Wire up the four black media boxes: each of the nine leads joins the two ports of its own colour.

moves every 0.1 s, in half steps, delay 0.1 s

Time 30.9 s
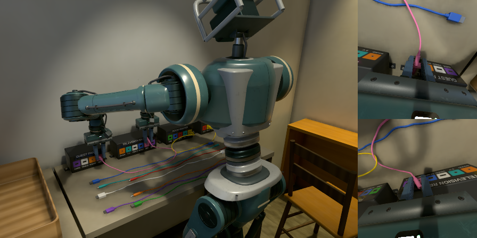C520 R463638539500600500416500446020e533561543 L411642503500600501418501442021e420560433

R567486524500534500500 L500474493500476500500
R569496523497536499500 L501480486500468500509
R568500521497534499500 L503486477500464500500
R566500522500534500500 L504490475500462500500
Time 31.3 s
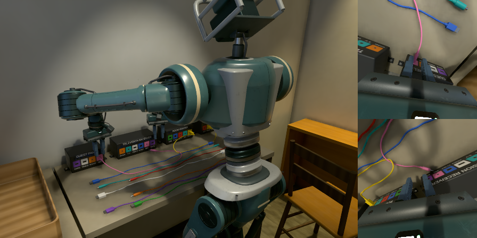C520 R477636544500600499405499470030e544556554 L411637501500600501431501427025e420558430

R567500524502534499500 L503494473500462500500
R569502523499534498500e557482530 L503498473500462500500
R569500523499534498500 L503500473499462498500
R568502521500534500500 L503502473500464500500
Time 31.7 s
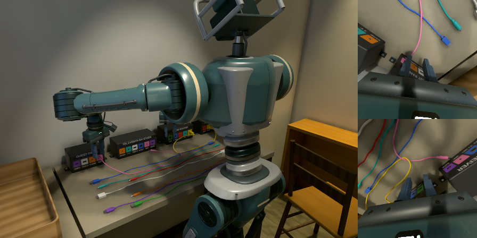C520 R491635549500600500400500495030e557552562 L412635495500600501455501411030e419556424

R568502521500534500500 L504504470500464500500
R566500522500534500500 L502500471500464500500
R569500523499534498500 L503502473500464500500
R569500523499534498500 L503502473500464500500
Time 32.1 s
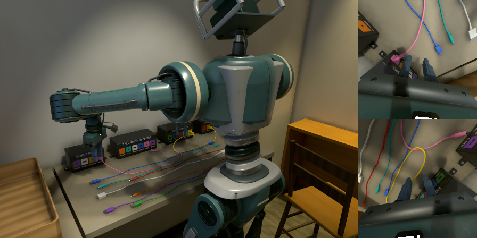C520 R506636553499600500402500521030e571550567 L412636489499600501481501402030e420555419

R567500524500534500500 L505504472500462500500
R567500524502534499500 L503504473500462500500
R569500523502534499500 L503504473499462498500
R568502521500532500500 L503504473499464498500
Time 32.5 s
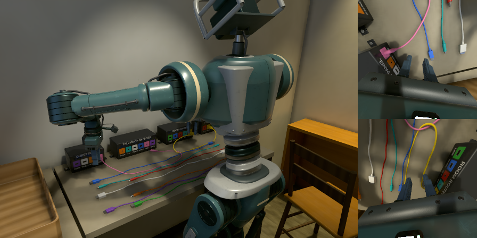C520 R521636558500600500411500545030e585549570 L413637483499600501509501400030e421555413

R568504521500532500500e563492498 L503506473500464500500e502502487
R566504522499534498500 L503506473500464500500e505502476
R566508522499534498500 L502504471500464500500
R566510522500534500500 L502504471500464500500
